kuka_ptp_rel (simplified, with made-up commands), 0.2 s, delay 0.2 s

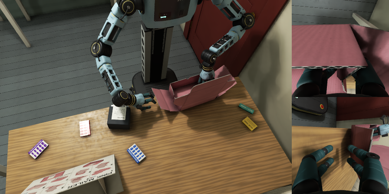R joints 22 44 -30 77 100 -78 -92, 452 -206 55, -6 77 -64, -5 64 77, 34, tips 19 -25 131, 19 25 131, -19 25 131, -19 -25 131. L joints 39 49 -76 116 29 -74 -16, 422 170 24, 36 3 -93, -7 100 0, 0, tips 18 6 130, 19 -8 130, -19 -2 129, -19 12 131. Torso joints 738. Base. Camera 1014 -392 1140, -48 13 -87, 26 97 0

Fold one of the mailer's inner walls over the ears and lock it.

R: PTP_REL {A1 0.02, A2 -0.86, A3 -1.52, A4 4.13, A5 1.61, A6 2.14, A7 3.63}
R: GRIP(57.6)
L: PTP_REL {A1 0.00, A2 0.04, A3 0.00, A4 0.14, A5 -0.03, A6 -0.09, A7 0.05}
